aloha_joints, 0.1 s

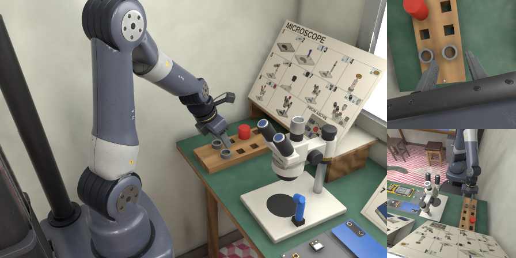R joints -26 21 113 -20 24 36, 444 153 105, 41 4 -91, 11 -99 1, 51. Torso joints 408. Base. Camera -2 -611 766, 34 75 -57, 89 -45 -6
[-0.454, 0.369, 1.968, -0.351, 0.427, 0.632, 0.46, 0.408, 0.000, 0.000, 0.000]

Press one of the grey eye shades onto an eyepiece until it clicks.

[-0.468, 0.427, 1.975, -0.413, 0.367, 0.713, 0.46, 0.408, 0.000, 0.000, 0.000]
